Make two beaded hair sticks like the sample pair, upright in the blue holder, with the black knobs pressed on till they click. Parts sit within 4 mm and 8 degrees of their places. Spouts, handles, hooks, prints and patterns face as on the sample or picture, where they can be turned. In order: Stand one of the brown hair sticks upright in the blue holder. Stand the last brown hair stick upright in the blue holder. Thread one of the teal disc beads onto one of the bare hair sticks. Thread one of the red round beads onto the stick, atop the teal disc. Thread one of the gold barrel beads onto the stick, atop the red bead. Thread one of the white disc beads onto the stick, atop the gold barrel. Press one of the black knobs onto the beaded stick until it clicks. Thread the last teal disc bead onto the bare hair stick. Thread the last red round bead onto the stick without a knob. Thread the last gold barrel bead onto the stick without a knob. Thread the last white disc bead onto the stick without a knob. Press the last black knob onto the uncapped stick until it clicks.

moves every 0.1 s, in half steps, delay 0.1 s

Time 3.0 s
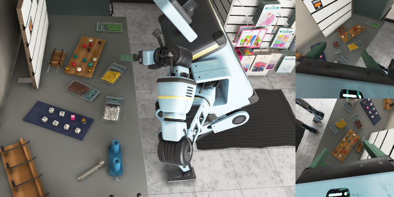C547 R471681565500590456430469436110e504680639 L506693486435550557575529560110e545719399

hold
B500501501
B499504503
B498509507
B498514510
B497518513
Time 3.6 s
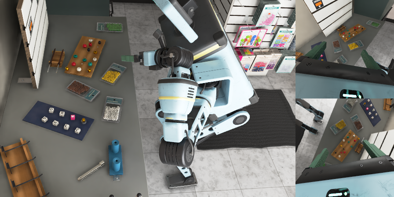C547 R471681561501590456430469435110e503680634 L507693482434550556574529561110e549719395

B496521516
B495524519
B495528521
B494531523
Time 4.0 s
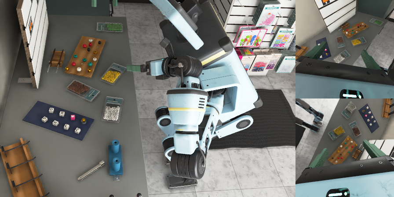C547 R473681547503590456433469432110e501680623 L512693470432550553571529564110e557719386

B494533525
B493534526
B493535527
B493536528
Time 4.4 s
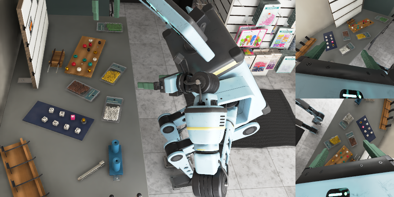C547 R477681523506590457439469427110e499680601 L522693450428550547566529569110e573719369

B493537529
B493537528
B493536528
B493535526
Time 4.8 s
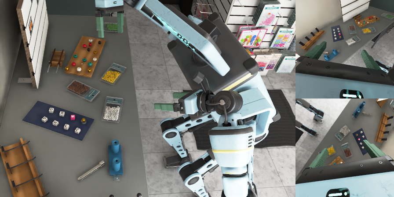C547 R484681497510590457445469422110e499680576 L535693427424550541560529575110e593719352

B493533525
B494531524
B495528522
B495525519
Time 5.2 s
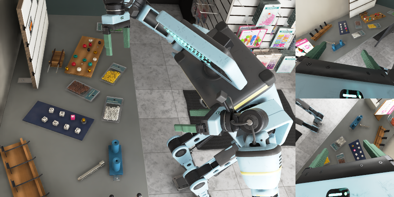C547 R492681474513590458452469418110e501680554 L549693408421550535553529579110e612719338

B496521516
B497517513
B498514511
B498510508
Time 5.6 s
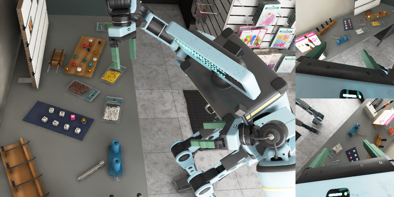C547 R498681459515590459456469416110e503680540 L558693397419550531549529582110e625719329

B499505504
hold
hold
hold
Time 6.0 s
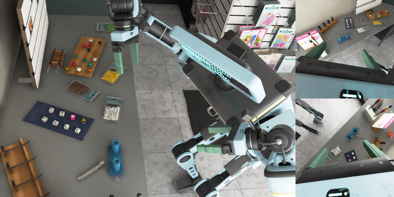C547 R500681455516590459457469415110e504680535 L561693393419550530548529583110e629719327

hold
hold
hold
R490508512502504502460
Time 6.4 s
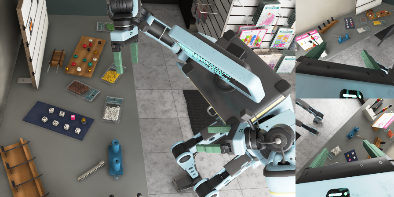C547 R500681455516590459457469415110e504680536 L561693393419550530548529583110e629719327

R479516523505510503460
R462528542509516505460
R446538559513524506460
R437544568515528506465
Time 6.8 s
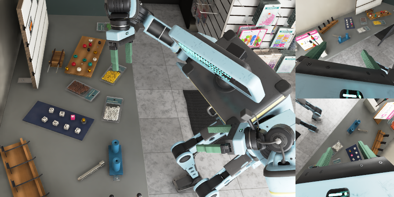C547 R494686462509592463450472418074e504682540 L561693393419550530548529583110e629719327

R436546570515528508500
R436546570515528508500e509516547
R436546572517528507500
R436544574517528507500
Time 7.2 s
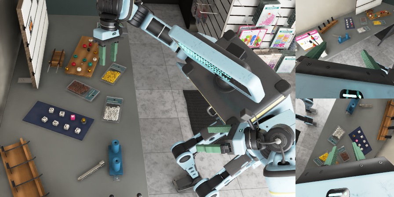C547 R480696478497596473434478428046e505687550 L561693393419550530548529583110e629719327

R436546572515528508500
R436546572516530510500
R438546572516530510500e508514529
R438546574517528507500e508514525
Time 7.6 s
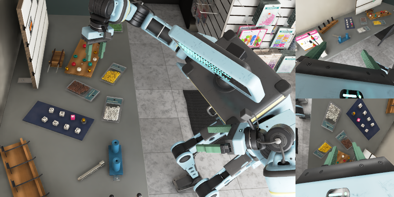C547 R466706494487598487421482441046e507691557 L561693393419550530548529583110e629719327

R438544574517528507500e505516519
R438544572515528508500e505516517
R438544572516528510500e502516514
R438544574516528510500e502516512
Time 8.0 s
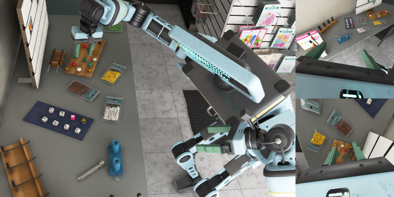C547 R452716511481598502411483458046e508694562 L561693393419550530548529583110e629719327

R438544572515528508500e499512504
R438544574515530508500
R438544574516528510500
R440544572516528510500
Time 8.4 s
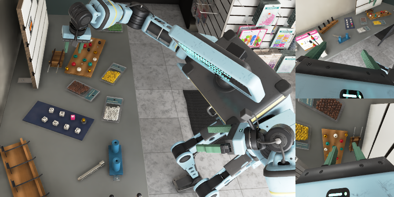C547 R439726527477596519405482476046e508698563 L561693393419550530548529583110e629719327

R442544569515528508500
R450544556515528508500
R460544542515526508500
R473534524511518506500e491502481
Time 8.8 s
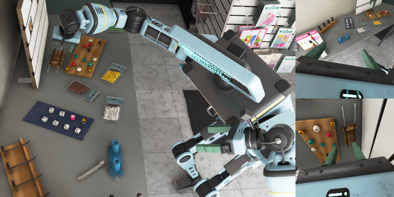C547 R427736542478591535403478495046e505702560 L561693393419550530548529583110e629719327

R487524510507512505500e495504491
R496510503e495504495
hold
R500500498500500500500
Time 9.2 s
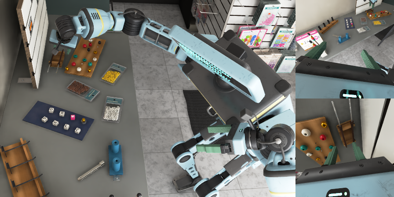C547 R425741544478589541403476501046e504703558 L561693393419550530548529583110e629719327

R500498498
R500500500500500500478
R498508502
R496518503
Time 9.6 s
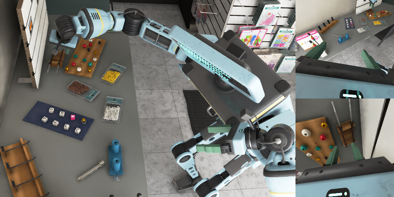C547 R425741544478589541403476501025e504703558 L561693393419550530548529583110e629719327

R492532503
R490540503
R492542503
R492536501
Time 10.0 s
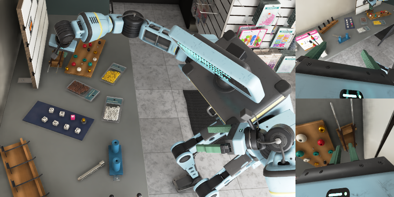C547 R423748545478589541403476501024e503705557 L561693393419550530548529583110e629719327

R492530501
R494524501
R498514500
hold
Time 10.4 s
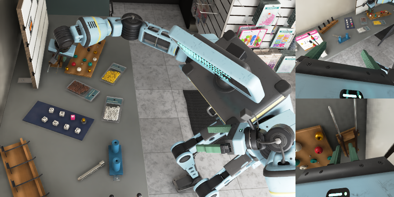C547 R422754545478589541403476501024e502708557 L561693393419550530548529583110e629719327

hold
R498500500500498500476
hold
hold
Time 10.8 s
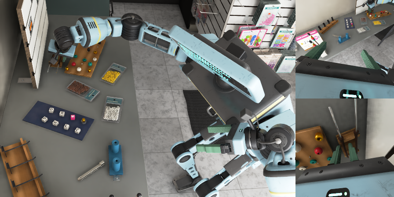C547 R421755545478589541403476500016e502709557 L561693393419550530548529583110e629719327

hold
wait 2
R500492500
R502480498
R506468489498500500500
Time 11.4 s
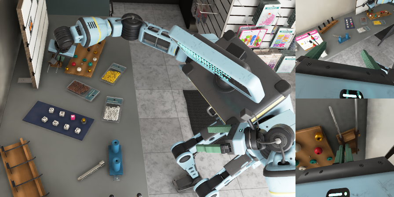C547 R421753545478589541403476500006e503708557 L561693393419550530548529583110e629719327

R515462476494498499500e505478503
R529466453485496496500
R544476433479496493500
R553482419474494492500
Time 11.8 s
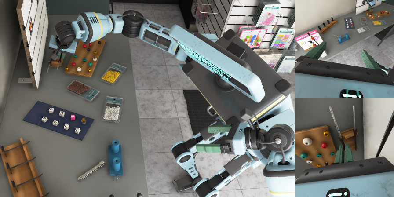C547 R425747539478591535403477500006e503705558 L561693393419550530548529583110e629719327

R555482411473492492500
R559482408473494492500e505494507 Le500498500
R561482408472494490500e503492504
R559482406470492490500e502496502
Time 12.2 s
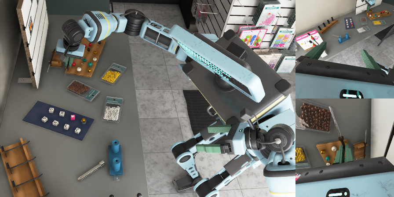C547 R437743520482597516402482499006e505704560 L561693393419550530548529583110e629719327

R557482408471492492500
R557482408473494492500
R559482408473494492500
R559482406471492492500
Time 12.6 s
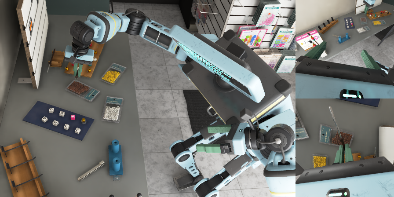C547 R449738500487599494401487497006e505704560 L561693393419550530548529583110e630718327

R559480408471492492500e495500491
R559480408472492490500e494496489
R559480408473492492500e494500485
R557480408471492492500e491506483
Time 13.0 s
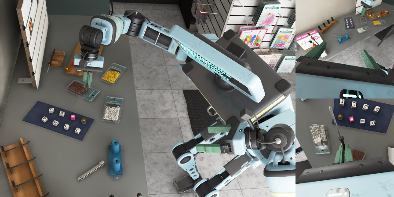C547 R462734479494596472401492494006e503704558 L561693394419550530548529583110e630718327

R557478410471494492500e491504479
R559478408471494492500
R559478410473492492500
R557478410473492492500
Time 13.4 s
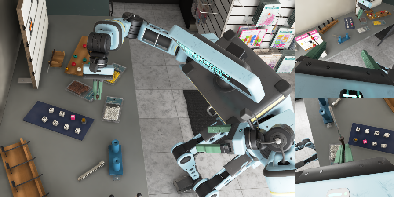C547 R475729459501588452401495490006e501705553 L561693393419550530548529583110e629718327

R557476410471492492500
R558478412471492492500e489510467
R560476412473494492500e491504467
R558476412473494492500 Le496502501
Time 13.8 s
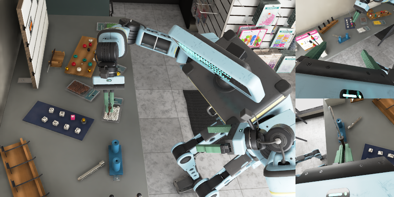C547 R488724439509575435401498484006e499708546 L561693393419550530548529583110e629719327

R558476412471492492500
R558480412473492492500
R554478417473494494500e493510451
R546492432473494494500
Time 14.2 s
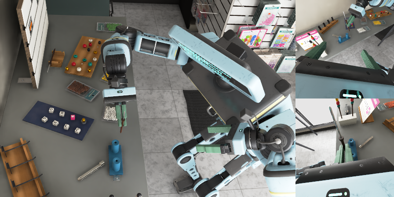C547 R502718417518557420402500478006e496711532 L561693393419550530548529583110e629719327

R533502452475494494500
R515512476479496495500
R505514491487498496500
R500508498
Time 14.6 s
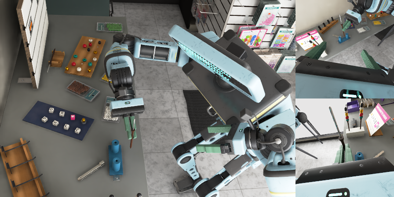C547 R508719408523543413403500475006e495717530 L561693393419550530548529583110e629719327

R500502500498498500500
hold
R500502500
R498502498
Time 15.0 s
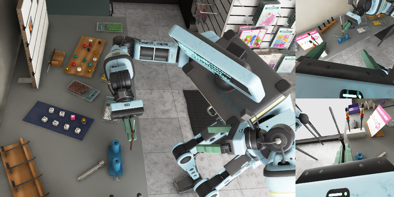C547 R508720408524541412403500474006e496719530 L561693393419550530548529583110e629719327

R487506492
R474510486
R463512481
R459514480
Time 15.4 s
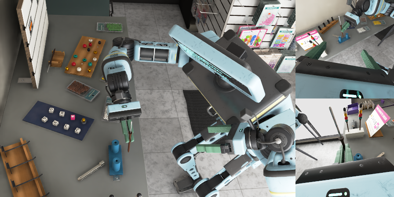C547 R505721406524541412403500474006e495721528 L561693393419550530548529583110e629719327

R463514481
R469512484
R482512489
R493512491
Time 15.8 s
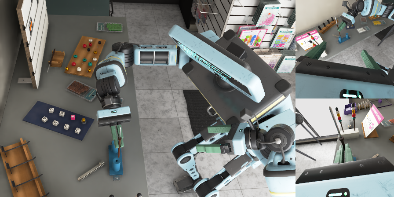C547 R497724402524541412404500474006e496724523 L561693393419550530548529583110e629719327

R499512492
R499514494
R500516498
R500514502
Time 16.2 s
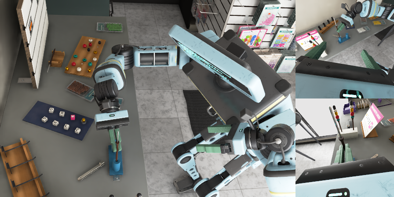C547 R496727400524541412403500474006e496725522 L561693393419550530548529583110e629719327

R500508502
hold
hold
R500510500e499498504
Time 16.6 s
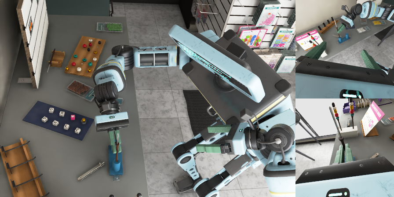C547 R496729401524541412403500474006e496726522 L561693393419550530548529583110e629719327

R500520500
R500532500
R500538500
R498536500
